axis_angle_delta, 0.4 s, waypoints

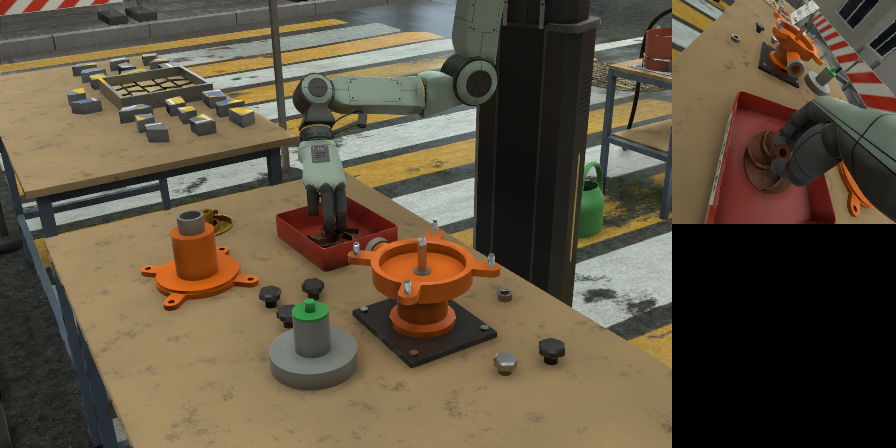R 484 -93 823, 0 0 -100, 69 73 0, 22, tips 20 36 148, 31 76 150, 8 77 150, -13 52 67. Base. Camera 1483 853 1440, -66 -62 -41, -67 74 -5

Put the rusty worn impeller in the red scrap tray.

position: 0.0 0.0 -0.1; rotation: 0.53 0.25 -0.81 0.4; gripper: 2.2; thumb: 0.0 -0.1 0.0; index: 0.0 0.1 0.0; middle: 0.0 0.1 0.0; ring: 0.0 0.0 0.0
base: 0.0 0.0 0.0
